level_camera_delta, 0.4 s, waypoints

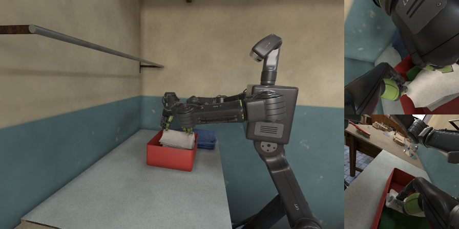R 130 325 1032, 7 98 -19, -41 -14 -90, 0, tips 17 36 124, 22 51 126, 8 50 127, -12 47 122, -28 49 109. L -21 326 1078, -22 96 -18, -15 -22 -96, 0, tips 17 -36 124, 21 -53 126, 3 -46 125, -12 -47 121, -27 -49 109. Base. Camera 487, 1 21 98, 100 -4 0

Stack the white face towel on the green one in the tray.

R505518521511500495501t502537482i496477489m496487494r500501499 L505519521511500499500t503464482i498524489m503510494r500500500l500500500 B500500500
